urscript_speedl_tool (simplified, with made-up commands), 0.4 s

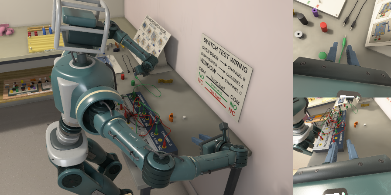R 226 759 822, -48 37 80, 86 0 51, 27. L -28 872 1526, -37 71 60, 86 1 51, 27. Base. Camera 1750, 2 57 82, 100 -3 0

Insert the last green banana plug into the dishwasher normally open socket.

right: speedl(in_tool([0.000, 0.000, 0.000, 0.00, 0.00, 0.00]), a=5)
right: rq_move(192)
left: speedl(in_tool([-0.002, 0.006, 0.025, 0.00, 0.00, 0.00]), a=5)
left: rq_move(193)
set_base([0.000, 0.000, 0.000])
